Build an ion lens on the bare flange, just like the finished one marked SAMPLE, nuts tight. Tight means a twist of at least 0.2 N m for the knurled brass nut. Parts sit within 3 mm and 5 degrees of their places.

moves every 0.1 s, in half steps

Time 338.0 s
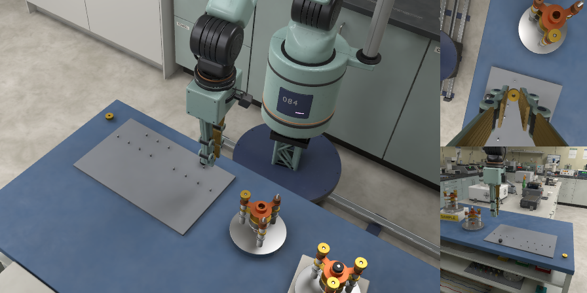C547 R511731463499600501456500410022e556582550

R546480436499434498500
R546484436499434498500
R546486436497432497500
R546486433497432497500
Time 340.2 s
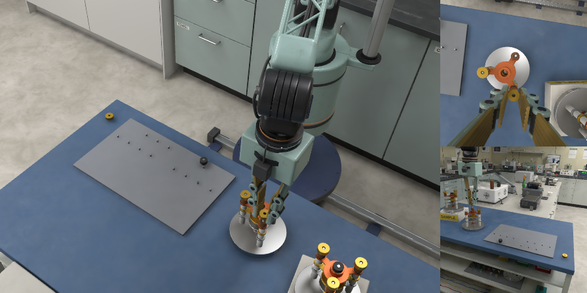C547 R542728418500600500584500446022e569597523

R500508500
R500512500
R500516500
R500516500
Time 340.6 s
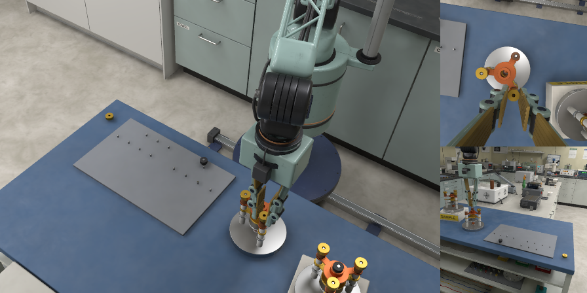C547 R542731418500600500584500446022e568597522

hold
hold
R499504498500532500500
R499504498500566500500
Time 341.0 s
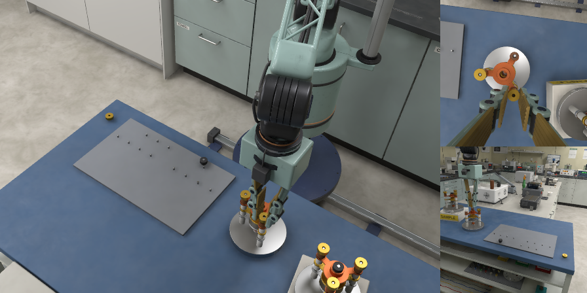C547 R542732418500600500579500439022e568597522

R499504498500580500500
R499504498500582500500
R500504500500582500500
R500504500500580500500
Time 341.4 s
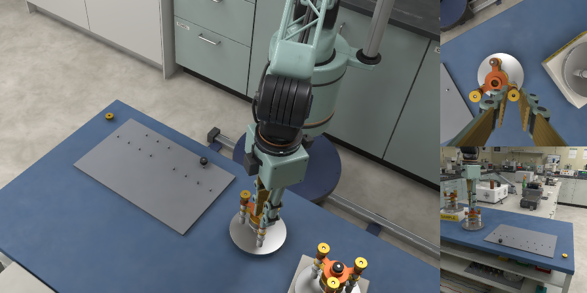C547 R542732418500600500530500404022e568597522

R498504501500580500500
R497504500500582500500
R500504500500582500500
R500504500500580500500
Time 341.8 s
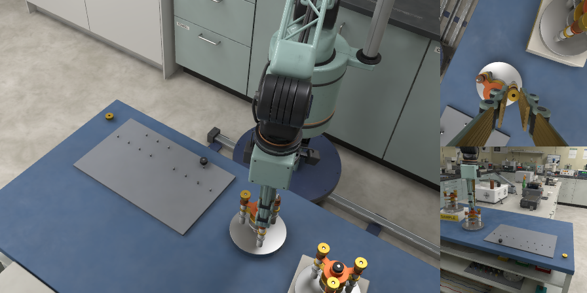C547 R542732418500600500469500405022e568597522

R500504500500580500500
R497504500500582500500
R500504500500580500500
R500504500500580500500
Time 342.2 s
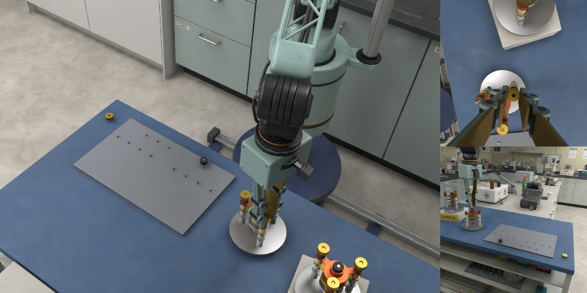C547 R542732418500600500421500439022e568597522

R500504500500580500500
R500504500500582500500
R500504500500580500500
R500504500500580500500
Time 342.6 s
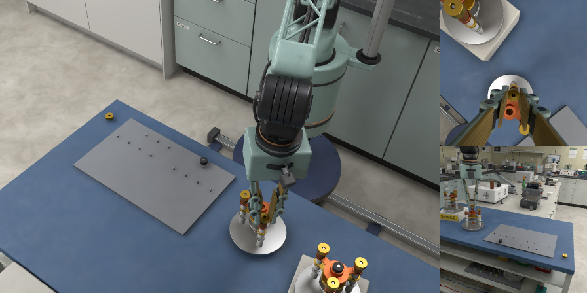C547 R542732418500600500401500488022e569597522

R500504500500580500500
R500504500500582500500
R499504498500582500500
R499504498500582500500
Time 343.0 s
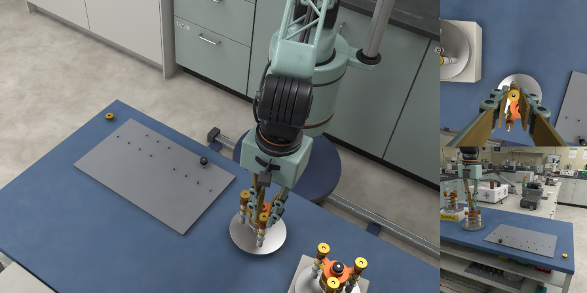C547 R542732418500600500416500554022e569597522

R500504500500580500500
R500504500500580500500
R500504500500580500500
R499504498500582500500
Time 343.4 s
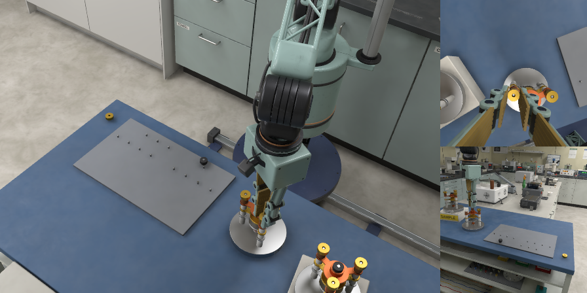C547 R543732418500600500455500589022e569597522

R499504498500580500500
R499504498500580500500
R500504500500580500500
R500504500500582500500
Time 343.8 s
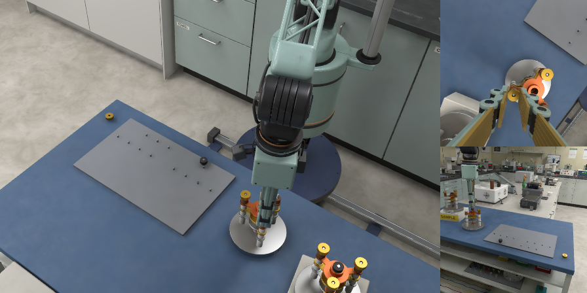C547 R543732418500600500513500599022e568598522

R499504498500582500500
R499504498500580500500
R499506498500580500500
R500506500500580500500
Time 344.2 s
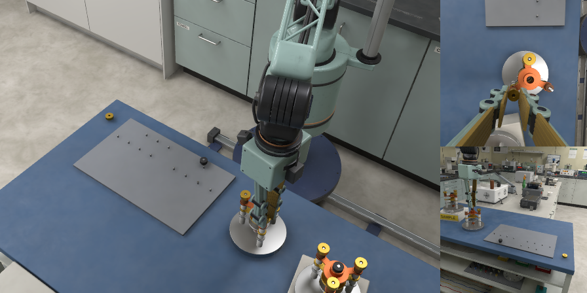C547 R542732418500600500573500568022e568598522

R499506498500580500500
R499506498500582500500
R499506498500582500500
R500506500500560500500
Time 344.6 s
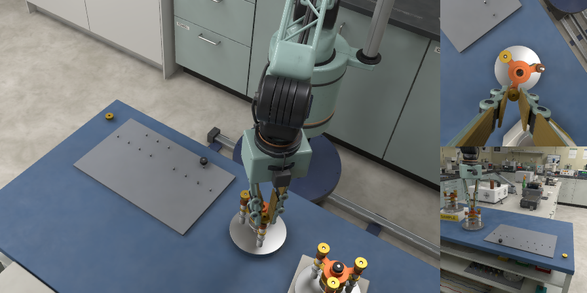C547 R542732418500600500598500521022e568598522

R500506500500526500500
hold
hold
R500500500
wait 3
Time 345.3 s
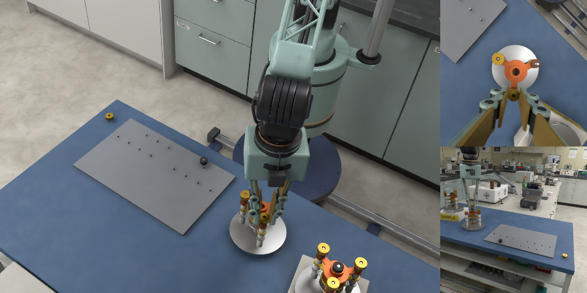C547 R542732418500600500600500502022e568598522

R500502500500468500511
R500504500500434500500
R499506498500420500500
R499504498500418500500
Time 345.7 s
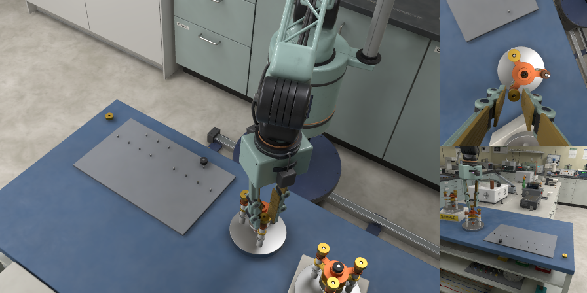C547 R542733418500600500588500548034e568598522

R500500500500420500500
R501498502500420500500
R500500500500420500500
R500500500500422500500
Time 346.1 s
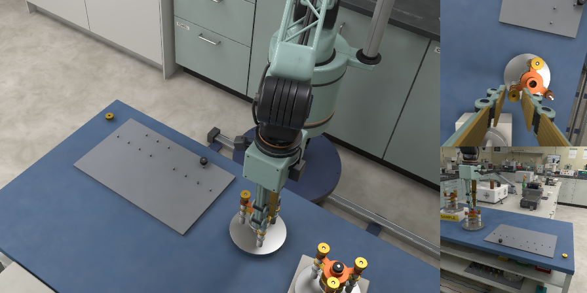C547 R542732418500600500551500586034e568598522

R500500500500422500500
R500500500500420500500
R500500500500420500500
R500500500500422500500
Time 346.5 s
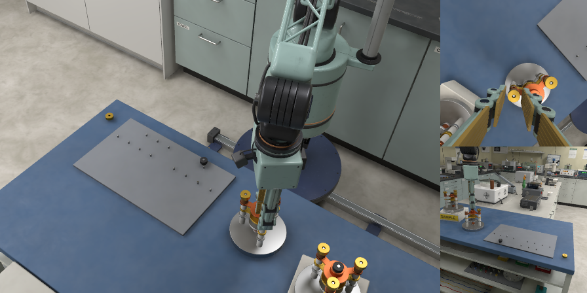C547 R542732418500600500485500599033e568598522

R500500500500422500500
R500500500500420500500
R500500500500420500500
R500500500500420500500
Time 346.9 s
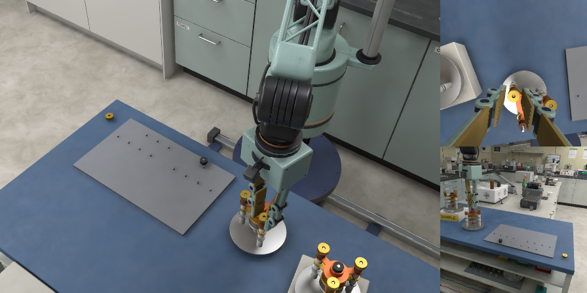C547 R542732418500600500431500572033e568598522

R500500500500422500500
R500502500500420500500
R500500500500420500500
R500500500500420500500
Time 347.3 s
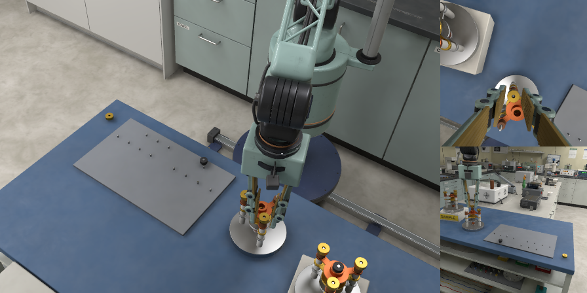C547 R542733418500600500404500527033e568598522

R500500500500422500500
R500500500500420500500
R500500500500420500500
R500500500500422500500
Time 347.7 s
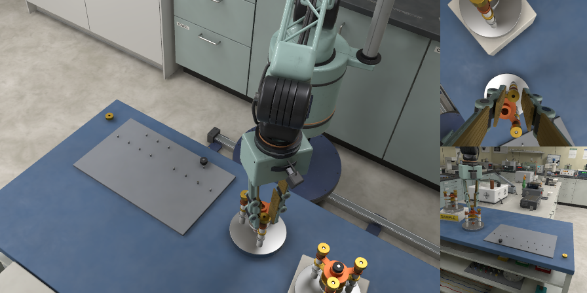C547 R542732418500600500409500459033e568598522

R500500500500422500500
R500500500500420500500
R500500500500420500500
R500500500500420500500
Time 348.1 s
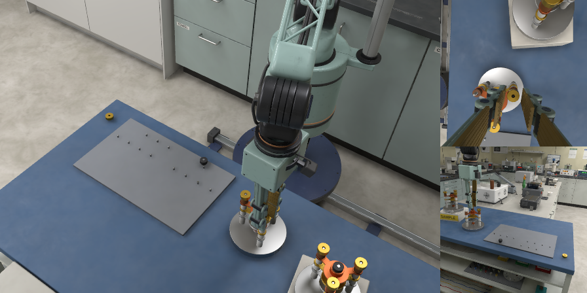C547 R542732418500600500448500414033e568598522

R500500500500422500500
R500500500500420500500
R500500500500420500500
R500500500500422500500
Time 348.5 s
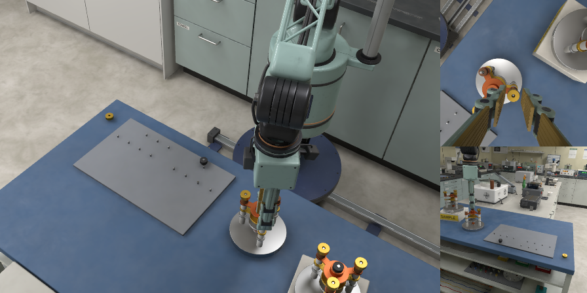C547 R542732418500600500499500400033e568598522

R500500500500422500500
R500500500500420500500
R500500500500420500500
R500500500500420500500
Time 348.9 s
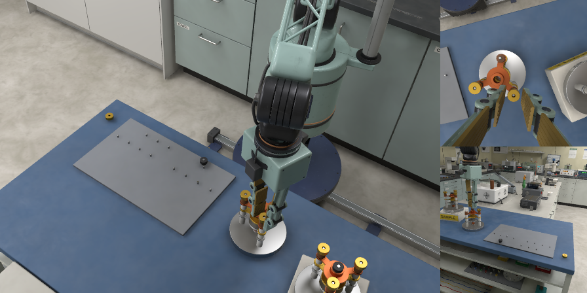C547 R542732418500600500557500418033e568598522

R500500500500422500466
R500500500499464498500
R500500500499528498500
R500500500500570500500
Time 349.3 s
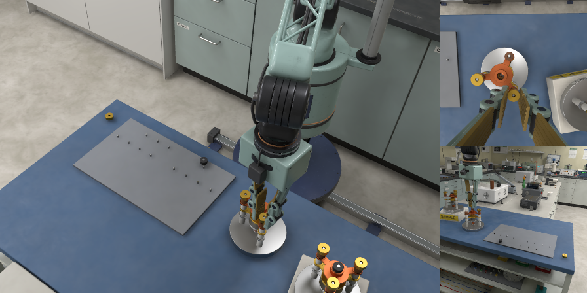C547 R542733418501600500569499428022e568598522

R500500500501582502500
R500500500500582500500
R500500500500580500500
R500500500500580500500
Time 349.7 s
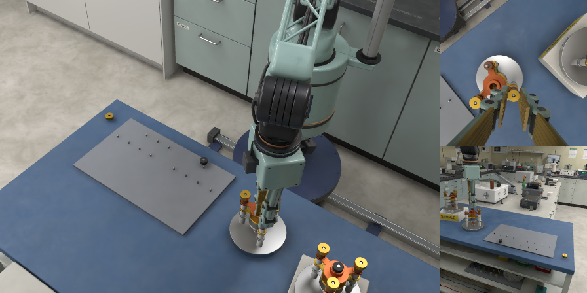C547 R542733418500600500514500401022e568598522

R500500500500580500500
R500500500500580500500
R500500500500580500500
R499500498500580500500
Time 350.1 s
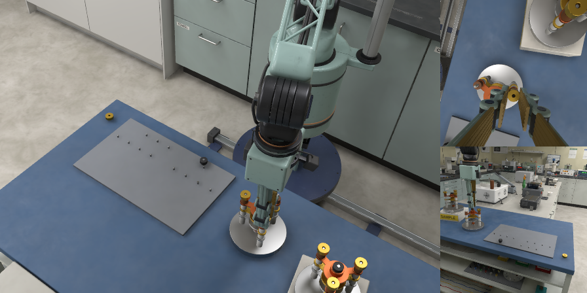C547 R542733418500600500454500411022e568597522

R499500498500578500500
R499500498500578500500
R499500498500580500500
R499500498500580500500
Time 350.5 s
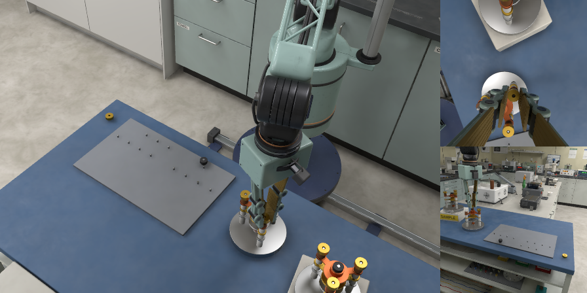C547 R542733418500600500411500453022e568597522

R499500498500580500500
R499500498500580500500
R499500498500580500500
R499500498500580500500
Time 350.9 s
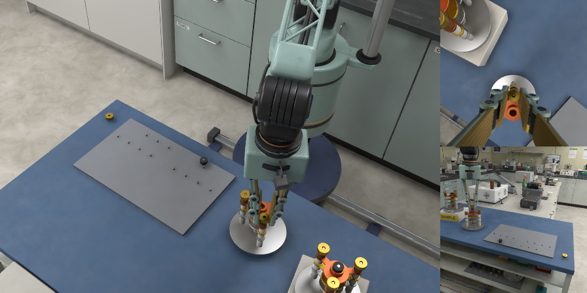C547 R542733418500600500401500513022e568597522

R499500498500580500500
R499500498500580500500
R499500498500580500500
R499500498500580500500
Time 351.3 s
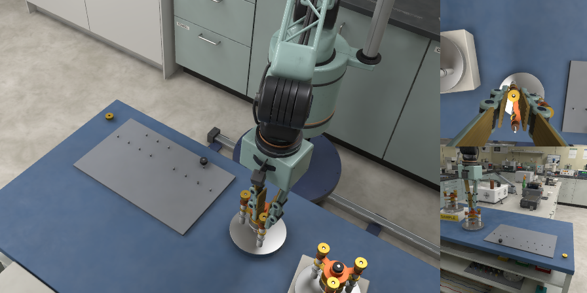C547 R543733418500600500426500568022e569598522

R499500498500580500500
R499500498500580500500
R499500498500578500500
R499500498500578500500
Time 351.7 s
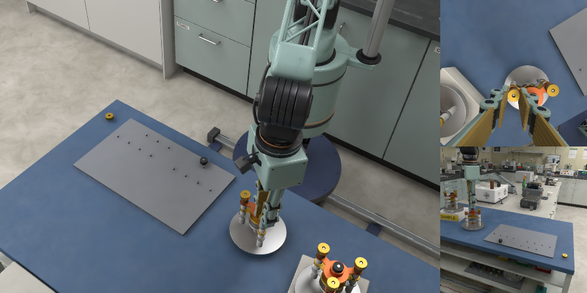C547 R543733418500600500478500598022e569598522

R499500498500580500500
R497502500500580500500
R497502500500580500500
R497502500500580500500
